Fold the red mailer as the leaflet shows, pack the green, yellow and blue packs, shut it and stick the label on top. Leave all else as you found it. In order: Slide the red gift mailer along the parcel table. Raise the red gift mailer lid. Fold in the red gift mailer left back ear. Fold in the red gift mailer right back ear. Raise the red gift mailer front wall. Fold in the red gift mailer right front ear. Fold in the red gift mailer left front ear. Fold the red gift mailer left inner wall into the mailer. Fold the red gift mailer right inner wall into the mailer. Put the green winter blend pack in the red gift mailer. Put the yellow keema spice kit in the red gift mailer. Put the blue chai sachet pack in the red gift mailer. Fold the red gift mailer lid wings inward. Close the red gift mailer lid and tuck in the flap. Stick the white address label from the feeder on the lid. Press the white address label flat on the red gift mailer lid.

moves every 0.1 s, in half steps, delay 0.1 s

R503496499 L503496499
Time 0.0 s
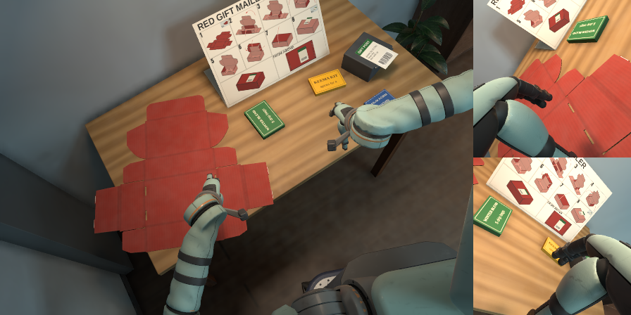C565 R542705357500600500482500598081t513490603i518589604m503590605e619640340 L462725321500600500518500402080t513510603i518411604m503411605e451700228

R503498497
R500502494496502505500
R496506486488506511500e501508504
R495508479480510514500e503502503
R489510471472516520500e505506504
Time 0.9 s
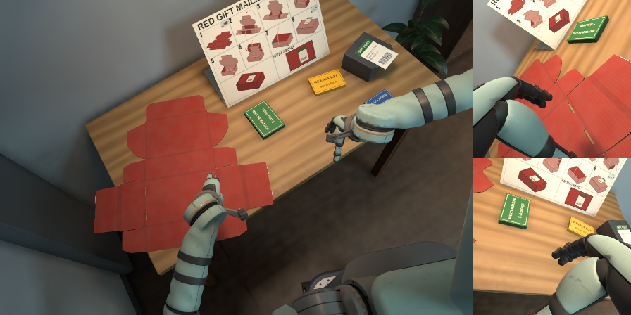C565 R535709344466587464502539592081t513490603i518589604m503590605e622642342 L462725321500600500518500402080t513510603i518411604m503411605e451700228

R464482447426554542500e518516509
R460468452417564543500e522520510
R458454464406574543500e525518509
R458442481399580541500e525520509
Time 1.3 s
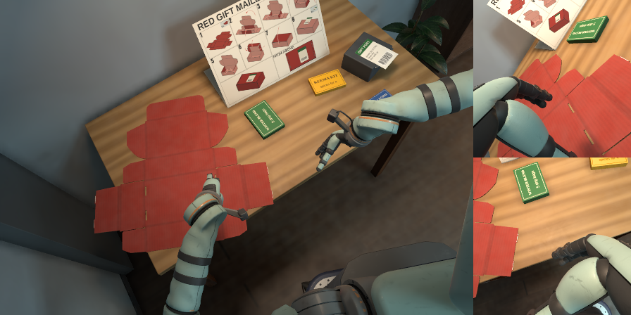C565 R526704335428548450516582555081t513490603i518589604m503590605e627645343 L462725321500600500518500402080t513510603i518411604m503411605e451700228

R460432505389588539500e525522509
R466428530379594536500e526526509
R478430558371596535500e527522507
R494440583367598534500e530522506
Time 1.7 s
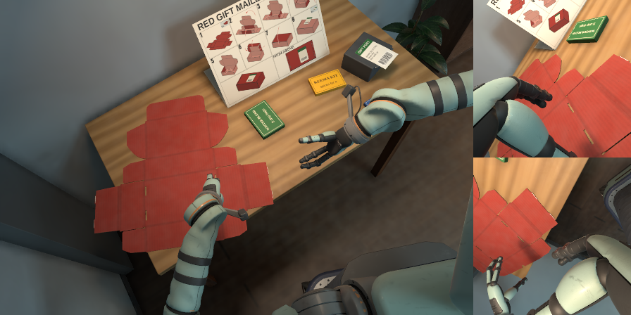C565 R516686342401491507489588455081t513490603i518589604m503590605e632648344 L462725321500600500518500402080t513510603i518411604m503411605e451700228

R512458606363600533500
R531480617361600534500
R551504620362600536500
R570526616366602538500e528526504
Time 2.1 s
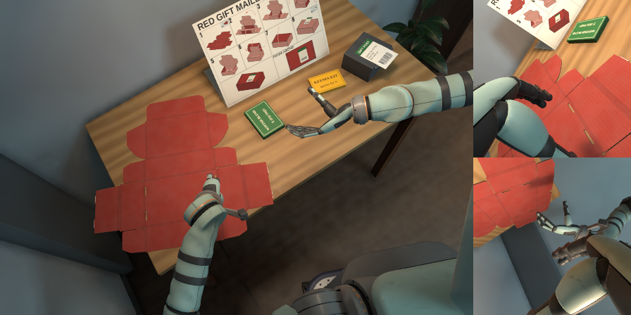C565 R522682369435517574425507434081t513490603i518589604m503590605e639653345 L462725321500600500518500402080t513510603i518411604m503411605e451700228

R586548605372602538500e529522502
R597564585383602537500e527522501
R603576564393602534500e523518500
R606580544402600531500e522516499
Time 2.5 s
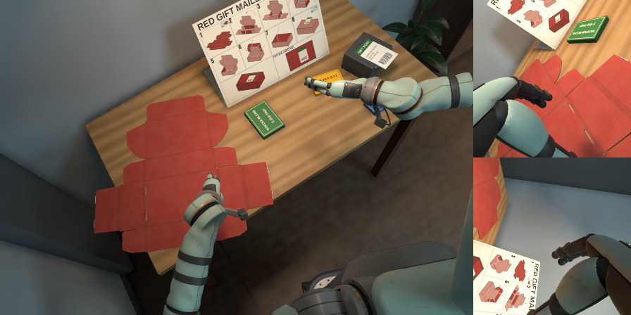C565 R541696387476569569410458510081t513490603i518589604m503590605e645658346 L462725321500600500518500402080t513510603i518411604m503411605e451700228

R607578523413596524500e522514499
R603576502424592518500e520514498
R597568490434586513500
R588558478444578508500
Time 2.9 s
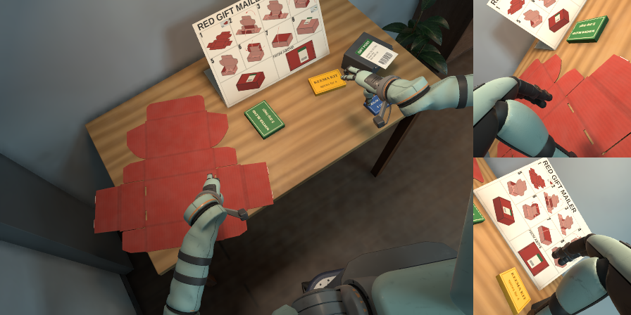C565 R564714390494597523453477586081t513490603i518589604m503590605e650661345 L462725321500600500518500402080t513510603i518411604m503411605e451699228

R580550471453570502500e511510500
R568538469462560499500e509510499
R557528471470550496500e509512499
R547520474474540495500e504506499
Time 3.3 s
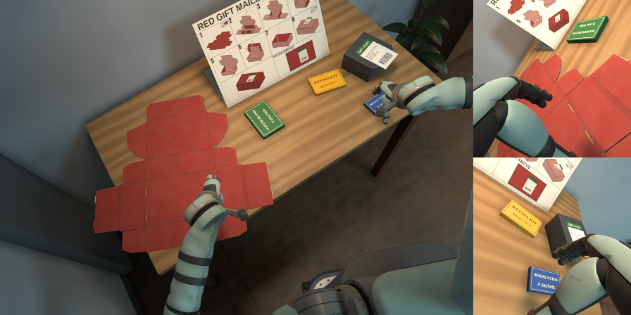C565 R580725383495600492502508600081t513490603i518589604m503590605e653663344 L462725321500600500518500402080t513510603i518411604m503411605e451699228

R535514478480532495500e504504499
R525508483489522496500e500504500
R514504490494510498500
R506500496496504499500
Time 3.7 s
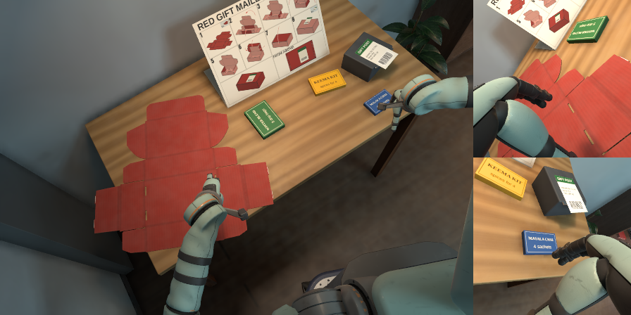C565 R587728378495598481523520595081t513490603i518589604m503590605e654663344 L462725321500600500518500402080t513510603i518411604m503411605e451700228

hold
hold
hold
hold
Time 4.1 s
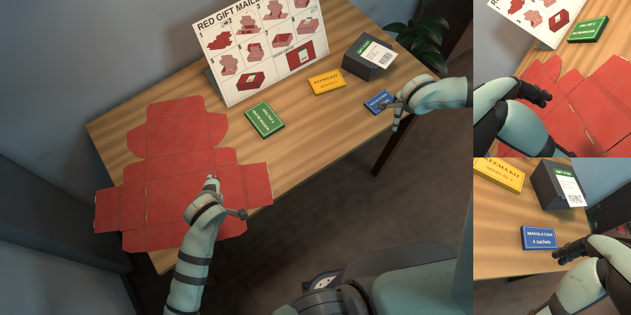C565 R587729378495598480524521595081t513490603i518589604m503590605e654663344 L462725321500600500518500402080t513510603i518411604m503411605e451700228

R503494497
hold
R503496497
hold
R503496499
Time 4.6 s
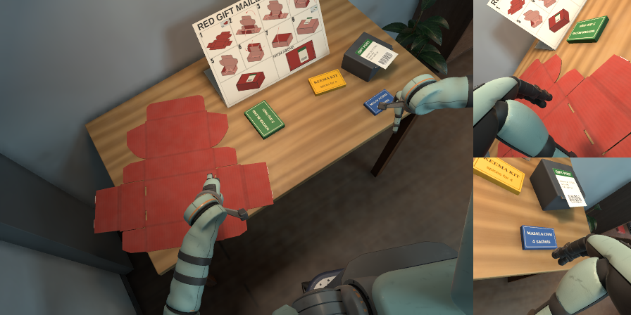C565 R587728378495598480524521595081t513490603i518589604m503590605e654663344 L462725321500600500518500402080t513510603i518411604m503411605e451700228

hold
R503500499t500502501i500499501m500499500 L509500512500502500500t500497501i500502501m500501500
R504508501t500511503i500493502m500496501 L519508536497508501500t500490503i500506502m500504501
R503514503t500504501i500496501m500495500 L527514556494512500500t500496501i500504501m500505500
R503516503t500510502i500494501m500495500 L531516564494512500500t500490502i500507502m500505500e493508580
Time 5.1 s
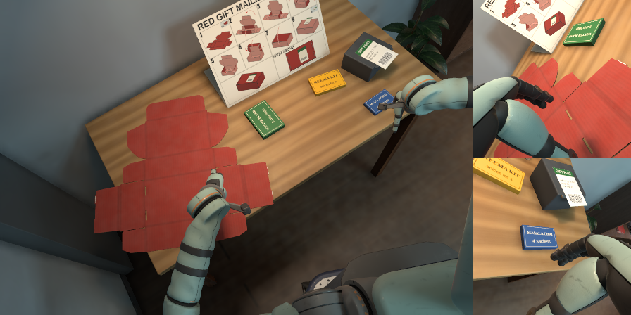C565 R587731378495598479524521595075t513496605i518581607m503585606e654664344 L466728330500600496512496401075t513504605i518417606m503415606e449699237

R504514501t500499500i500504499m500500499 L532516564496512501500t500501499i500499499m500500499e501518581
R504512501t500499499i500503498m500497500 L533514563496512501500t500501499i500499499m500502500e508520581
R502512501t500500499i500503498m500495500 L531514562496512501500t500500499i500498499m500505500
R502514501i500499499 L531514562496512501500m500505500
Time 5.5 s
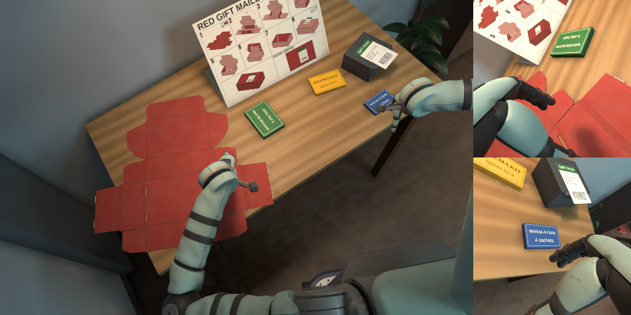C565 R587734379495598479524521595072t513497605i518582606m503582605e654666345 L472731342499600492504492400071t513503605i518420607m504417605e450702254

R504514501t500503500i500496500m500495500 L531516562496512501500t500496500i500503499m500505500
R504514501t500503500i500497500m500499500 L532516564496512501500t500492501i500498500m500502500
R504514501t500514501i500491501m500495500 L532516564496514501500t500482500i500506501m500505500
R504514501t500503500i500497500m500496500 L533514563496514501500t500498500i500498499
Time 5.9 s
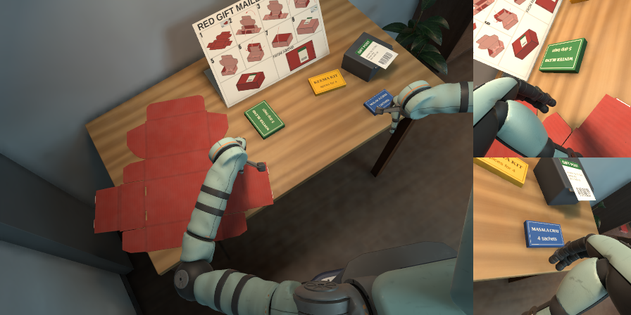C565 R588738380495598479524521595062t513503605i518577606m504578605e654669345 L479736357498599488494488401059t513493605i518421607m504422605e455706270

R502512501t500501500i500497500m500495500 L531514562496512501500t500501499i500504498m500505500
R502512501t500499499i500498499m500497500 L531516562496512501500t500504499
R504514501502500501500i500497500m500495500 L531516562496512501500t500499500i500502498m500504500
R503514503t500502500i500496500 L531516562496512501500t500498500
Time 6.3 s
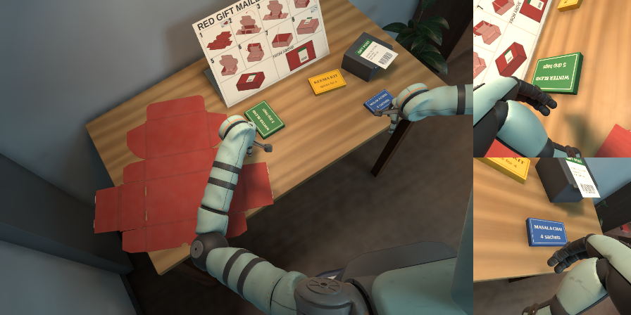C565 R588741381495598480524521595054t513506605i517573605m504572605e653671345 L485740371497599483485483403054t513493605i518425606m504428605e464707286

R502512501t500504500i500495500m500495500 L531516562496512501500t500489499i500503500m500504499
R502512501 L530514559496510501500t500499500i500501500m500502500
R502510501t500503500 L523510544497508501500t500499500i500504500m500503500
Rt500504500i500497500m500498500 L512502519500504500500i500504499
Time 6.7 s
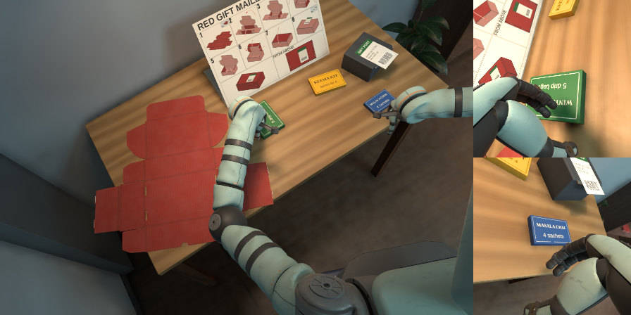C565 R588745382495598480524521595046t513509605i517568605m504568605e653673345 L491744383495598479477479405047t513489604i517428606m504431605e474705299

Rt500512499i500492499m500496499 L504498501i500504500m500501500
Rt500500499i500499500m500500499 Lt500492499i500504500m500503500
R501496498t500498500i500503500m500502500 Lt499500500i500502500m499500500
Lt500502500m500499500
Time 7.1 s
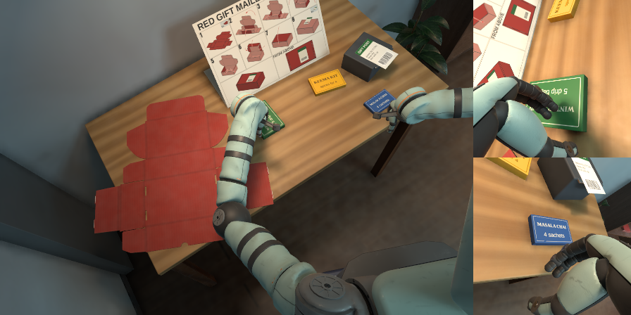C565 R588744381495598480524520595041t513513604i517565605m504567605e653674345 L492744384495598480477479405040t513485604i517433605m503434605e474706299

Lm500499500
L501494498
hold
hold
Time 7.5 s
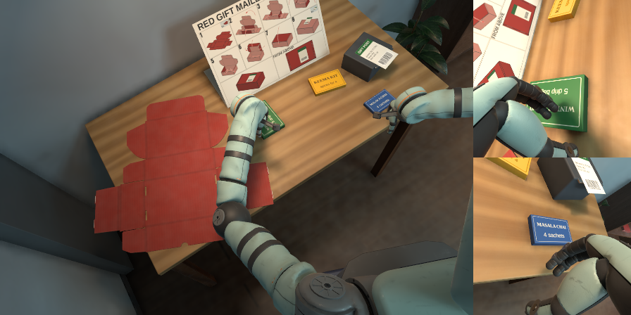C565 R588745381495598480524521595044t513511605i517568605m504568605e653674345 L492744384495598480477479405044t513489604i517433605m503432605e474705299

hold
B500503503
B500513513
B501527527
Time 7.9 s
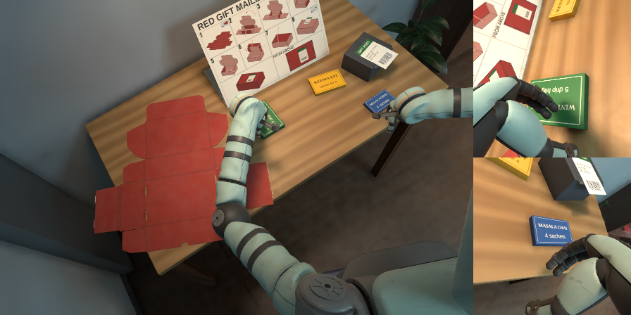C565 R582745381495598480521521596044t513511605i517568605m504568605e649674345 L486743381494598480479479404044t513489604i517433605m503432605e471705297

B501540540
B500550551
B500556558
B500559560
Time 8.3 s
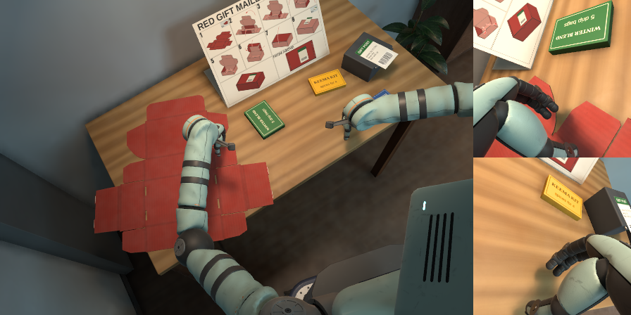C565 R535745375499598479506521598044t513511605i517568605m504568605e612673350 L440744359499598479495479402044t513489604i517433605m503432605e443705276

B499559559
B499555556
B500547548
B500536537
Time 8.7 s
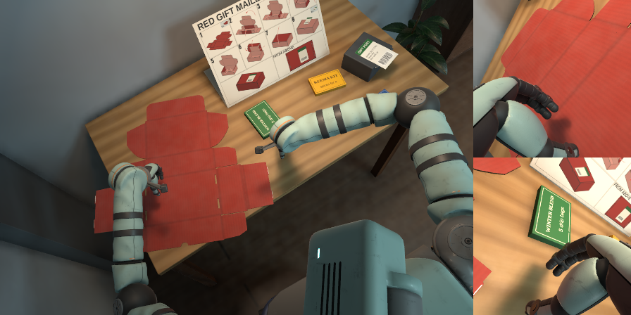C565 R496744362502598480491520598044t513511605i517568605m504568605e571673349 L404744332502598480509480403044t513489604i517433605m503432605e416705247

B500523524
B500509510
hold
hold
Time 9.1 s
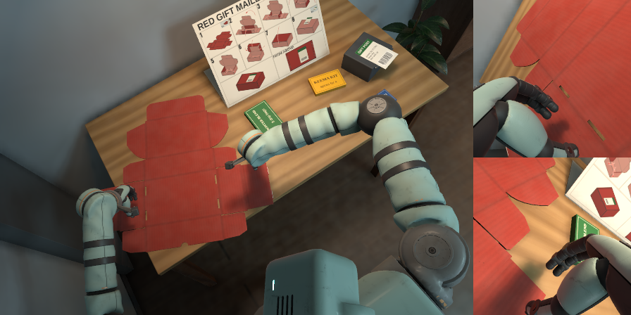C565 R486745357503598480487520597044t513511605i517568605m504568605e561674347 L396743324503598480513479403044t513489604i517433605m503432605e411705239

hold
hold
hold
hold
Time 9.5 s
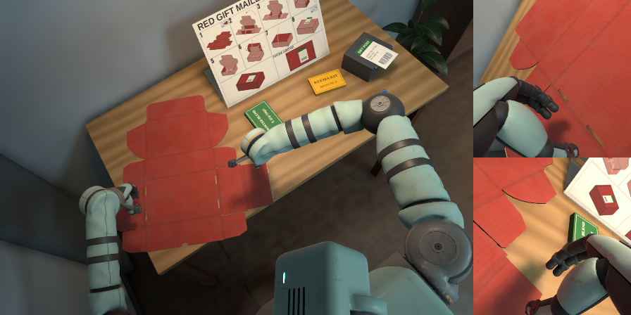C565 R486745358503598480487520597044t513511605i517568605m504568605e560674347 L396744324503598479513479403044t513489604i517433605m503432605e411705239

hold
hold
R500518500 L500516500
R496536501 L496536501
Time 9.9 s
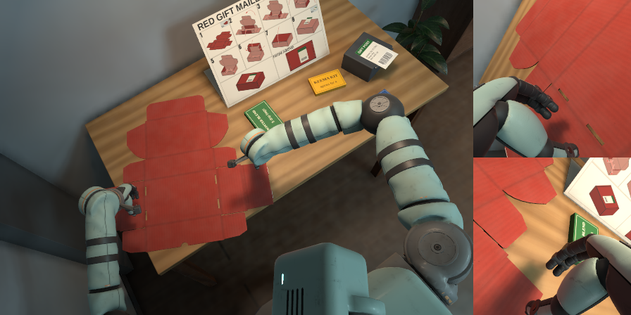C565 R486748358503598480487521597044t513511605i517568605m504568605e560675347 L395747324503598479513479403044t513489604i517433605m503432605e411706239

R496542501 L495542502
R496536501500498500500 L497538503
R501528498 L500528500
R503518499 L503516499
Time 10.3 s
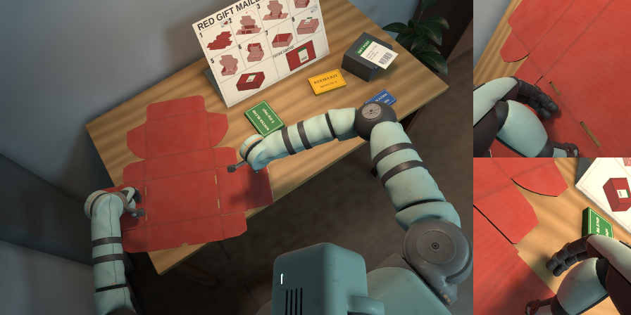C565 R485755358503598479486521597044t513511605i517568605m504568605e558680346 L394754325503598479513479403044t513489604i517433605m503432605e413709240

L503506497
hold
hold
Li501500501
R502504494 Li501499501
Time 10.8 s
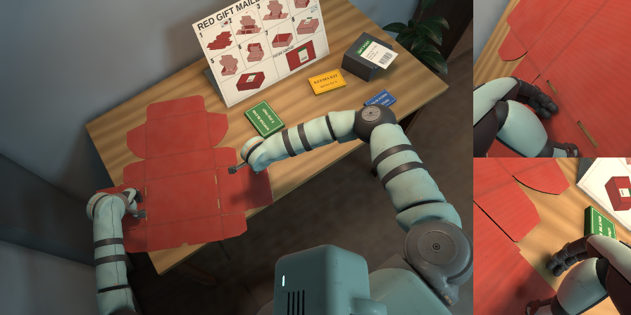C565 R485755358503598480486520597044t513511605i517567605m504568605e558681346 L395755325503598480513480403044t513489604i517433605m503433605e414709240

R503502484i501501501 L501502498
R506502477 L506504496498498499500
R517502487498496499500 L524504485498494499500i501498500
R527504503498490499500i500497500 L546506472498488499500
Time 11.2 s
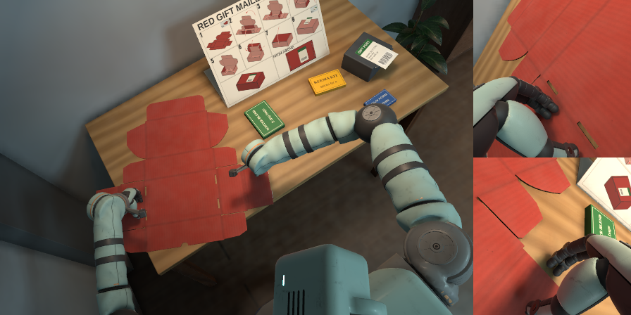C565 R486755356502598481485519597045t513511605i519570606m504568605e559681346 L396755324503598481516480403044t513489604i517432605m503433605e413710239

R534504512496486499500i499497500 L558506467497484501500i502499500
R537502515496486499500 L563506467496484499500
R536502517498486499500i499500500 L564506468496484499500
R536502519499486497500i499501500 L564506468496484499500i502502500
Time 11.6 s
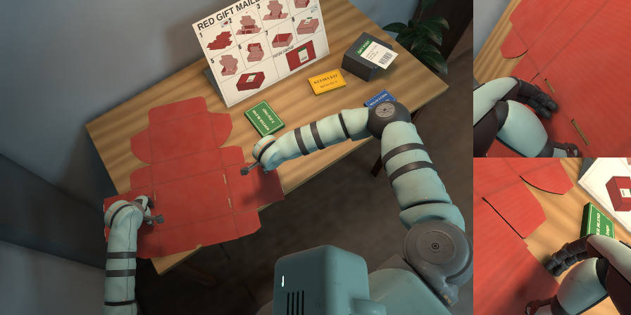C565 R493755359504598480475520595043t513511605i518565605m504568605e567680347 L409755318505598482528481406045t513489604i518430605m503433605e413715230

R535502516499484497500i499502500 L563506467496486499500i501503501
R535502516498484499500i499503500 L563506467496486499500
R536502517500484500500 L564506468497484497500i501504501
R536502517500484500500i499504501 L564506468495484496500i501505500
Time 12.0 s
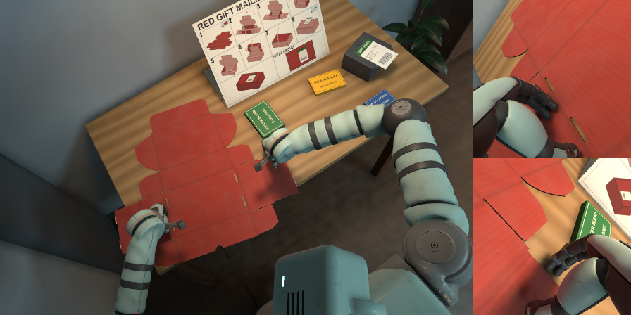C565 R500755363507598481464520591043t513511605i518565605m504567605e575679347 L421754311507598483539482410046t513489604i518429606m503433605e415719225

R536502517498484499500m499500501 L564506469494486498500i501506500
R536502517499484497500i499504500 L566506470496486499500i501506500
R536502517499482497500 L566506470496486499500
R535504515498482499500i499504500 L561506473496486499500i501504500
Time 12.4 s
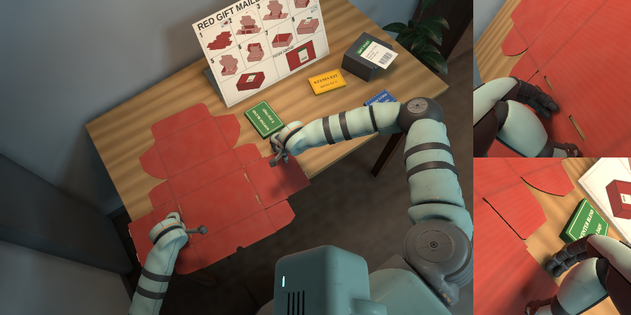C565 R508755367510598482450520584044t513511605i517568605m503567606e583678347 L436755304509598484550481416044t513489604i518433606m503433605e418723224

R527504501m500501500 L543506475
R521504488 L525504477
R515504482499500497500 L516504478
R515504482i499497500 L513504481i500502500
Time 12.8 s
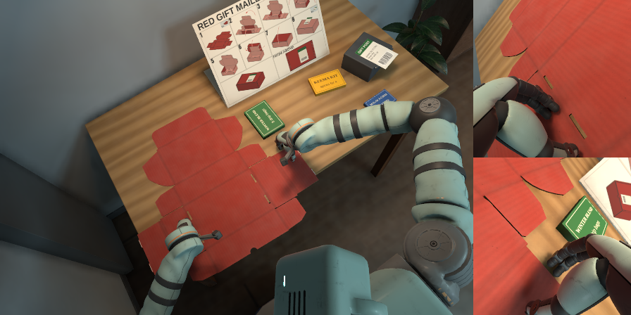C565 R511755365510598483448519583047t513511605i517573605m503568606e587677346 L441755301510598484552481417043t513489604i519434605m503433605e420726222

R511504487i500495500 L509504486
Ri500494500 Li499501500
R504504495i500494500
Ri500493500
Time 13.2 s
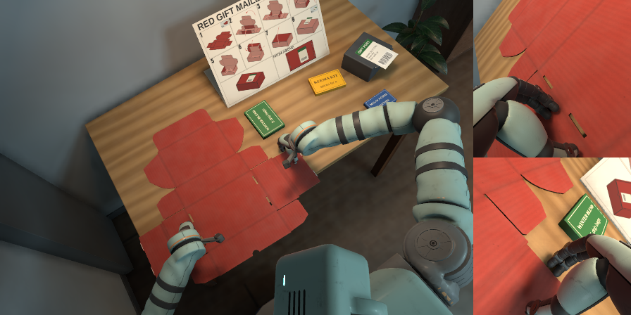C565 R512755364510598483448520583046t513511605i517571605m503568606e588677346 L442755300510598484552481417044t513489604i518433605m503433605e420726221

L502506494
R502504494i501495500m501499500 L506506489
R505504493 L512506485
R505504491 L513506481
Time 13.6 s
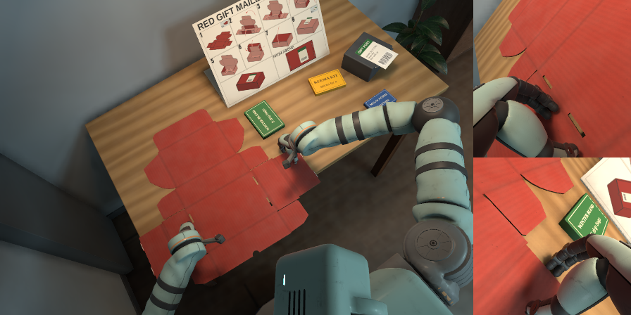C565 R512755364510598483448520583043t513511605i518566605m504568605e588677346 L443755298510598484552481417044t513489604i518432605m503433605e420726220

R503500491i500498500e497494501 L513504481
R501490496500500500500 L509494486
R495476496502498501500t500502500m500498500 L505482493
R480470478510496508500t500504500i500498500 L499462497499500497500i500501500
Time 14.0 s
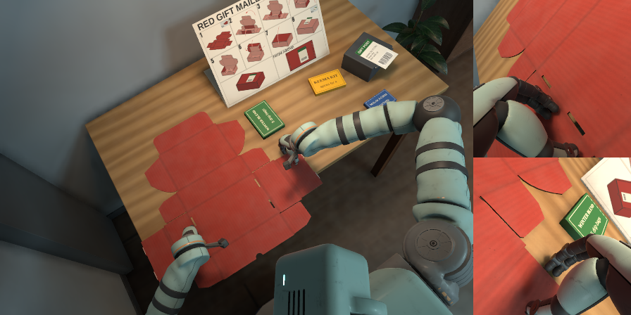C565 R511753363509598485447518583041t513512605i518564605m504566605e589675346 L444752296511598483552480417043t513489604i518434605m503433605e420726220

R467476456516494514500t500511498i500493499m500496499 L493450502501498496500i500499500
R460486439519492517500t500503500i500499500m500497500 L470462513507496487500i500498500e489490500
R458494428521490518500t500508499i500495500m500496500 L447480524512496479500e493496485
R456500425519490517500t500499501i500500501m500499501 L437494529515496476500e495500479
